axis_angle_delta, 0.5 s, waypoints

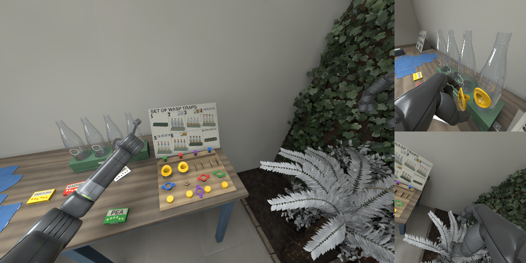R 378 -441 481, 0 0 -100, 100 -8 0, 52, tips 15 13 124, 24 80 125, 7 80 125, -10 40 66, -21 39 59. L 617 357 154, 59 4 -81, -10 -99 -12, 34, tips 14 -14 124, 15 -80 125, 7 -45 63, -10 -43 56, -22 -42 51. Base. Head 0 36. Camera 82 -1 645, 81 0 -59, 0 -100 0

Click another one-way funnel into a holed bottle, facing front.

right position: 0.0 0.0 0.0; gripper: 5.2; thumb: 0.0 0.0 0.0; index: 0.0 0.0 0.0; middle: 0.0 0.0 0.0; ring: 0.0 0.0 0.0; little: 0.0 0.0 -0.1
left position: 0.2 5.9 -0.1; rotation: -0.69 -0.19 0.70 22.7; gripper: 1.9; thumb: 0.1 -0.8 -0.1; index: 0.1 0.8 -0.1; middle: 0.0 0.1 0.0; ring: 0.0 0.0 0.0; little: 0.1 0.1 0.1
base: 0.0 -0.1 0.0
head: 0.1 0.1
